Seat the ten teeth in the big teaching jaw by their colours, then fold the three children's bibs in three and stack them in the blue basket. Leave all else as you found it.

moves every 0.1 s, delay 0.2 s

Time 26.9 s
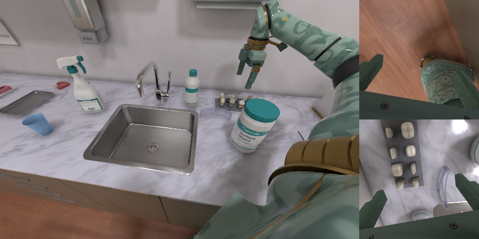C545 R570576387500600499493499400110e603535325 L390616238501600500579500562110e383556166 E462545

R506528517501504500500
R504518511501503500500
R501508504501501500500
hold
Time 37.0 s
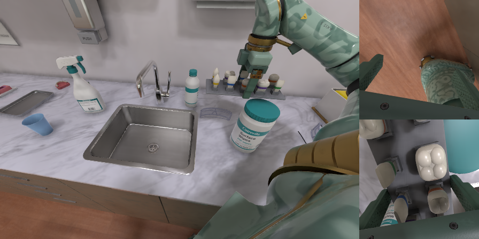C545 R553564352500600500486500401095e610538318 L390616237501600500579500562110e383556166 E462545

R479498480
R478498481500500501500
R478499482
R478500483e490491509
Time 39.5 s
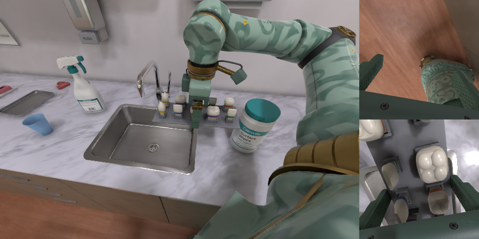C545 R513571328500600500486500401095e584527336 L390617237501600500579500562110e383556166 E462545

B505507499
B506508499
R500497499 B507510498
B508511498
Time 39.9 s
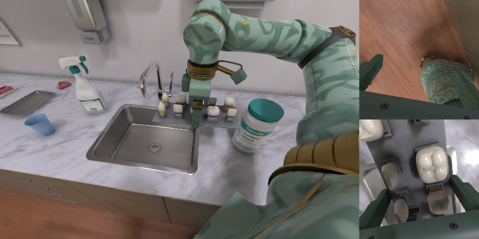C545 R513571328500600500486500401095e584527336 L390617237501600500579500562110e383556166 E462545

B509512498
B510513498
B511514498
B511515498
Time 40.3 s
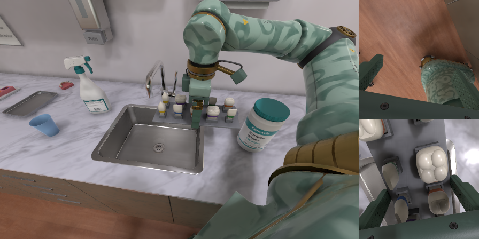C545 R513571328500600500486500401095e584527336 L390616238501600500579500562110e383556166 E462545

B512516497
B514518497
B515519497
B515520497
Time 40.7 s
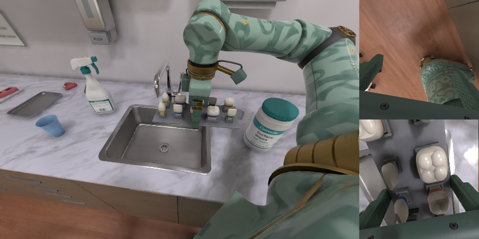C545 R513571328500600500486500401095e585527336 L390616238501600500579500562110e384556166 E462545

B515521497
B516522496
B518523496
B519524496
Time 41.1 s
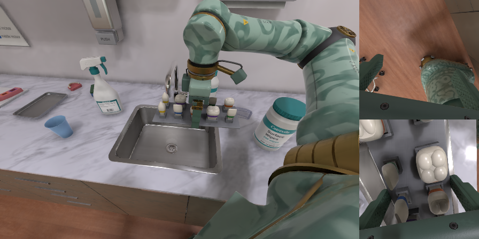C545 R513571328500600500486500401095e584527336 L390616238501600500579500562110e383556166 E462545

B519525496
B520527496
B520527496
B521528496
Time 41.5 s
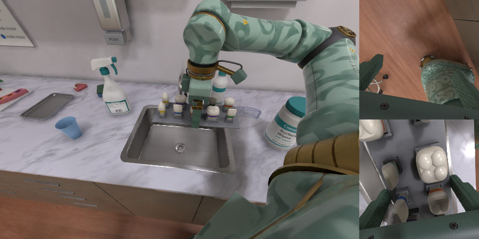C545 R513571328500600500486500401095e586527336 L390617237501600500579500562110e385556166 E462545

B522529495
B523530495
B524531495
B524532495
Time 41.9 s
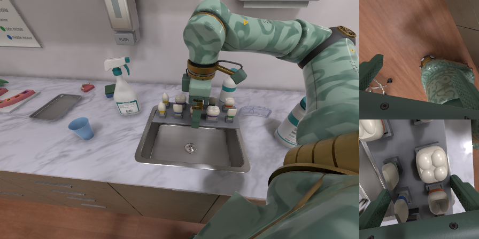C545 R513571328500600500486500401095e584527336 L390616238501600500579500562110e383556166 E462545

B524532495
B525533495
B526534495
B526535494
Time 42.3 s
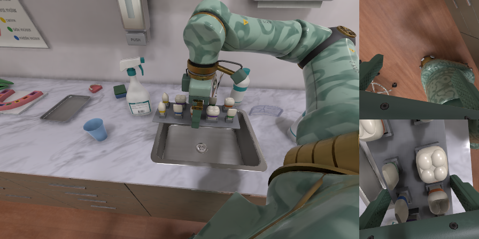C545 R513571328500600500486500401095e584527336 L390616238501600500579500562110e383556166 E462545

B527535494
B527536494
B528537495
B528537494
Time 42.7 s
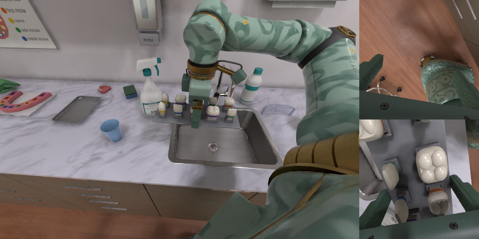C545 R513571328500600500486500401095e584527336 L390616238501600500579500562110e383556166 E462545

B529537494
B529538494
B529538494
B529539494
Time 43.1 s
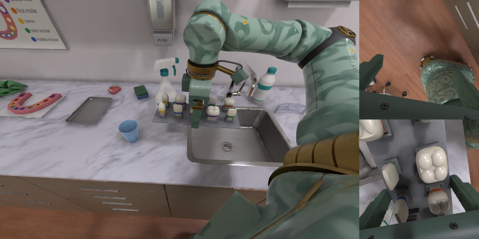C545 R513571328500600500486500401095e584527336 L390616237501600500579500562110e383556166 E462545

B529539494
B530539493
B530539493
B530540494
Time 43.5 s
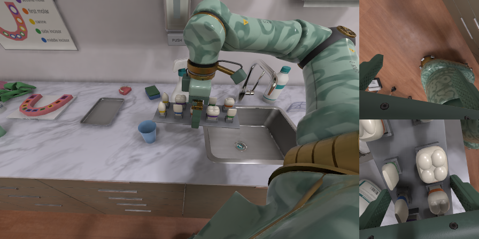C545 R513571328500600500486500401095e584527336 L390617238501600500579500562110e383556166 E462545

B531541494
B531541494
B531540494
B531541493
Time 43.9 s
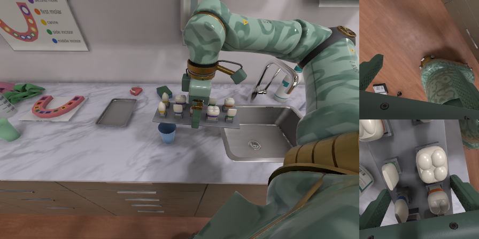C545 R513571328500600500486500401095e584527336 L390617238501600500579500562110e383556166 E462545

B531541493
B531540493
B531541494
B531541494
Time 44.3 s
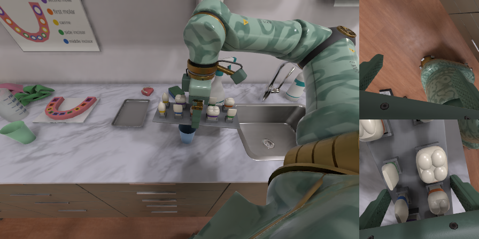C545 R513571328500600500486500401095e584527336 L390617238501600500579500562110e383556166 E462545

B531541494
B531540493
B530540493
B530539494
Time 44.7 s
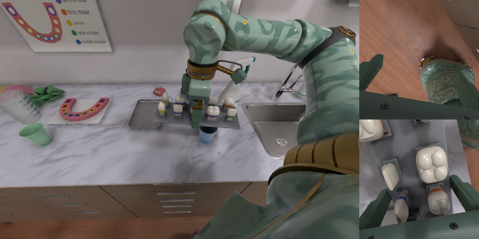C545 R513571328500600500486500401095e584527336 L390617238501600500579500562110e383556166 E462545

B530540494
B530539494
B529539494
B529539494
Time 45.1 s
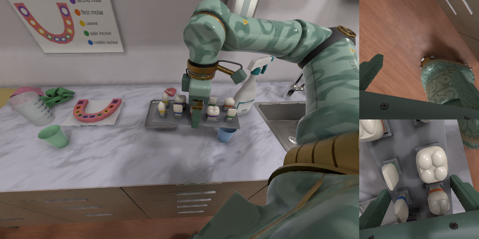C545 R513571328500600500486500401095e587527337 L390617238501600500579500562110e386556165 E462545

B529538494
B529538494
B528537494
B528537494
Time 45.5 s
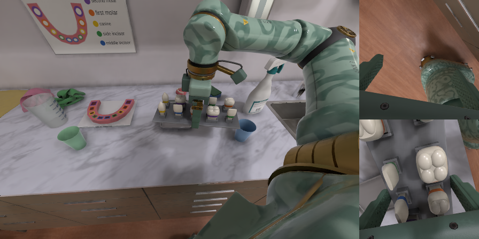C545 R513571328500600500486500401095e584527336 L390617238501600500579500562110e383556166 E462545

B527536494
B527536494
B527534494
B527534495
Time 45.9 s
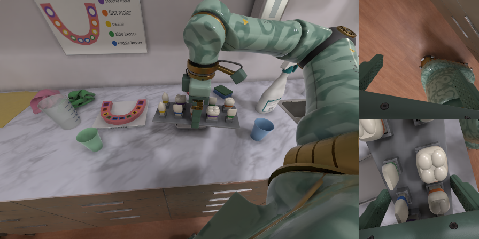C545 R513571328500600500486500401095e584527336 L390617238501600500579500562110e383556166 E462545

B526534495
B524533495
B524532495
B524531495
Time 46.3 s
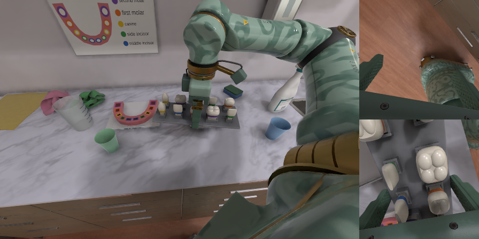C545 R513571328500600500486500401095e584527336 L390617238501600500579500562110e383556166 E462545

B523530495
B522529495
B522529495
B521528495
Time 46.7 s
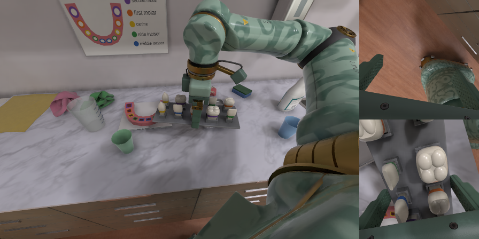C545 R513571328500600500486500401095e584527336 L390617238501600500579500562110e383556166 E462545

B520527496
B519526496
B519525496
B518524496
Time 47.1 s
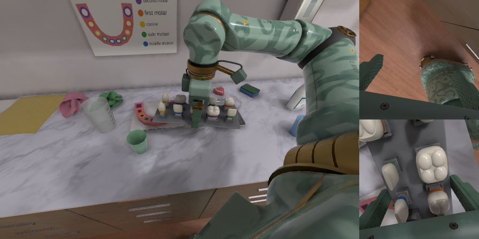C545 R513571328500600500486500401095e584527336 L390617238501600500579500562110e383556166 E462545

B517523497
B517522497
B516520497
B515519497
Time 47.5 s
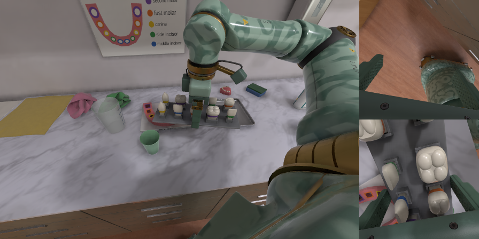C545 R513571328500600500486500401095e584527336 L390617238501600500579500562110e383556166 E462545

B514518497
B513517497
B512516497
B511515498
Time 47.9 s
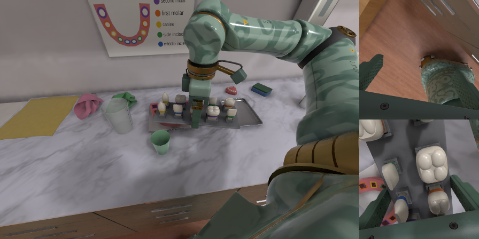C545 R513571328500600500486500401095e584527336 L390617238501600500579500562110e383556166 E462545

B510514498
B509513498
B508511498
B508510498
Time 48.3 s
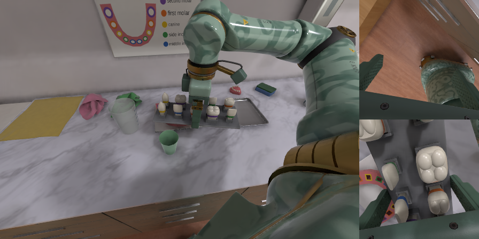C545 R513571328500600500486500401095e585527336 L390617238501600500579500562110e384556166 E462545

B507509499
B506508499
B504506499
B504505499
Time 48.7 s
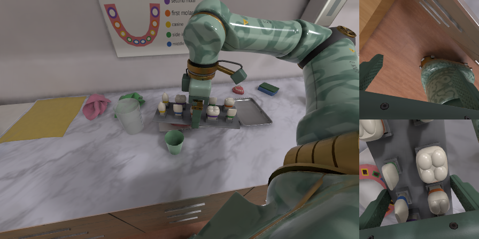C545 R513571328500600500486500401095e585527336 L390617237501600500579500562110e384556166 E462545

B503504499
hold
hold
hold
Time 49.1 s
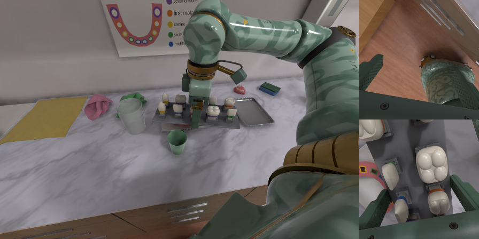C545 R513571328500600500486500401095e584527336 L390617237501600500579500562110e383556166 E462545

hold
hold
hold
hold
